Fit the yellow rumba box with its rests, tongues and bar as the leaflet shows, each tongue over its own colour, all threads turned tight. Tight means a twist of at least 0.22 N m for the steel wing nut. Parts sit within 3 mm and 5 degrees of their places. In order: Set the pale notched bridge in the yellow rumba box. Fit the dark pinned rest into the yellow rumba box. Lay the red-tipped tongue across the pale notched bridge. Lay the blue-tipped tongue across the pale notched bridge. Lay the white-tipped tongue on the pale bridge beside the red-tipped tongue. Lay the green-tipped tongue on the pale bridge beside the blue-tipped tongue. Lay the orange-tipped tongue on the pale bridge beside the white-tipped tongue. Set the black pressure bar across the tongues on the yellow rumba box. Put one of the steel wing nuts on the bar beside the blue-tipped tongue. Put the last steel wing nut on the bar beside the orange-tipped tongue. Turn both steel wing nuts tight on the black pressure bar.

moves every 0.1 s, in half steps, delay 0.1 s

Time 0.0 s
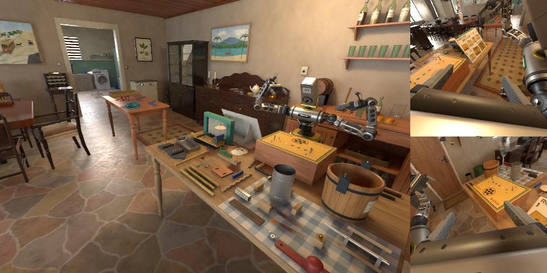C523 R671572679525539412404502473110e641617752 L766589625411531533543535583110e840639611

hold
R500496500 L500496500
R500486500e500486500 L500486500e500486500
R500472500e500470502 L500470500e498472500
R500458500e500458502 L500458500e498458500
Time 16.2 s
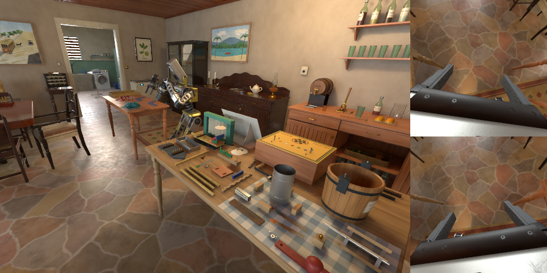C523 R323605815460584463432500573110e326594896 L370604738449584482467500594110e434606707

B560501523
B563501523
B566502524
B568502525
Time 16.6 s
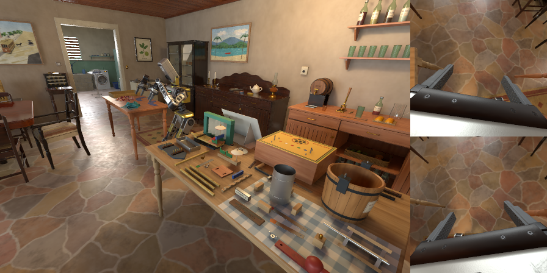C523 R301605792463584460427500568110e299594873 L354604718450584478460500592110e420606692

B569502526
B571502527
B572502528
B573502528
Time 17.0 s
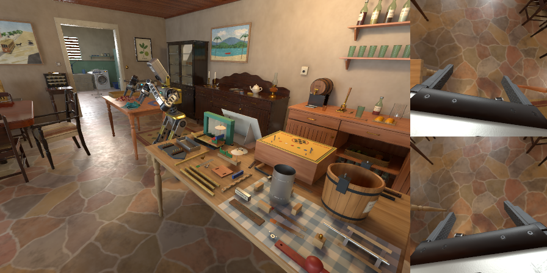C523 R279605764467584457421500562110e270594844 L338604695452584474453500588110e406606674

B574501528
B575501528
B575502528
B575502528
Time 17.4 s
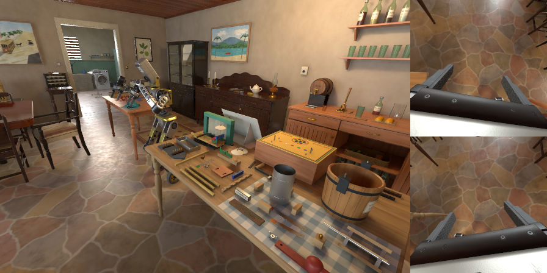C523 R258605733470584455416500555110e242594812 L322604669454584470446500584110e392606654

B575502528
B575502528
B574502528
B573502527
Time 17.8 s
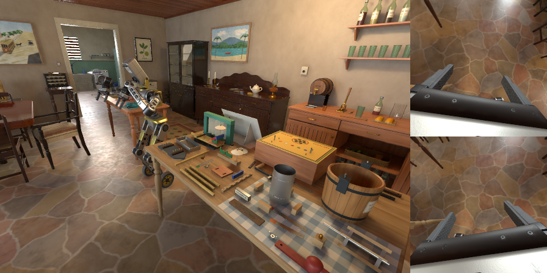C523 R240605700474584452412500547110e218594777 L309604641457584467439500579110e380606633

L502500500 B571502527
B570502526
B568502526
B566501525
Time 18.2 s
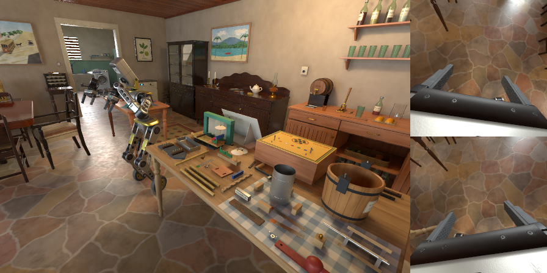C523 R226605668478584450408500540110e197594742 L300604614460584463432500574110e371606612

B564501524
B562501523
B559501522
L500500500 B556501521
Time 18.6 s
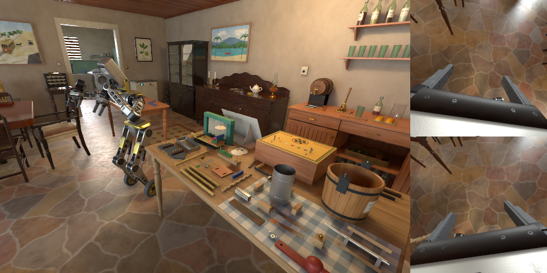C523 R215605638482584449406500534110e181594711 L293604590463584460427500569110e364606593

B553501520
B550501519
B547501517
B543501516
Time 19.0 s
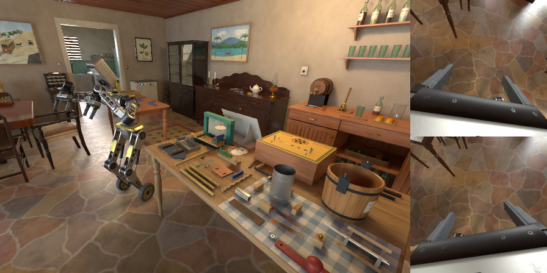C523 R208605613485584448404500528110e170594684 L288604570465584458424500564110e359606577

B539501515
B535500514
B531500512
B527500510
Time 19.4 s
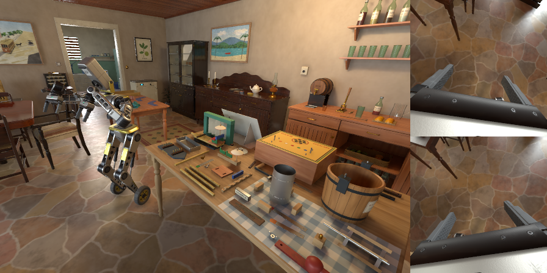C523 R204605596487584447403500524110e163594665 L286604556467584457421500561110e356606566

B523500508
B519500507
B515500506
B511500504
